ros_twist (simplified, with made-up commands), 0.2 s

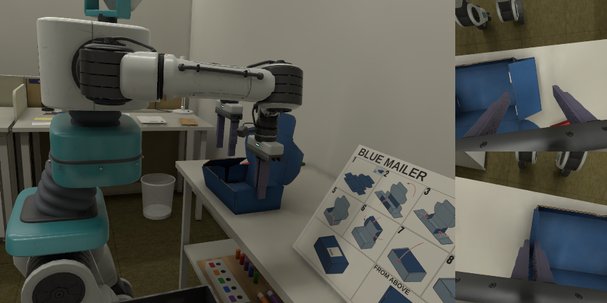R 491 -37 59, 0 -1 -100, -2 100 -1, 8. L 486 225 127, 0 1 -100, -2 100 1, 93. Base. Camera -11 -870 447, 41 87 -27, 91 -40 8

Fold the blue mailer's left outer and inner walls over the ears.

right_twist: {linear: {x: 0.000, y: 0.000, z: 0.000}, angular: {x: 0.00, y: 0.00, z: 0.00}}
right_gripper: {position: 0.005}
left_twist: {linear: {x: -0.002, y: 0.007, z: -0.071}, angular: {x: -0.64, y: -0.01, z: 0.00}}
left_gripper: {position: 0.104}
cmd_vel: {linear: {x: 0.000, y: 0.000}, angular: {z: 0.00}}
